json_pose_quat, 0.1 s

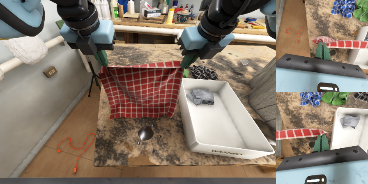R 492 -161 289, 34 6 -94, 18 -98 0, 2. L 489 112 301, 34 -3 -94, -9 -100 0, 2. Base. Head 0 47. Camera 184 0 483, 68 0 -73, 0 -100 0
{"right": {"position": [0.492, -0.161, 0.289], "rotation": [0.016, -0.980, -0.089, -0.176], "gripper": 0.002}, "left": {"position": [0.489, 0.112, 0.301], "rotation": [0.009, 0.984, -0.044, 0.171], "gripper": 0.002}, "base": [0.000, 0.000, 0.000], "head": [0.000, 0.821]}

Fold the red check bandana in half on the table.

{"right": {"position": [0.513, -0.162, 0.272], "rotation": [0.015, -0.980, -0.089, -0.178], "gripper": 0.000}, "left": {"position": [0.511, 0.111, 0.284], "rotation": [0.009, 0.984, -0.042, 0.172], "gripper": 0.000}, "head": [0.000, 0.823]}
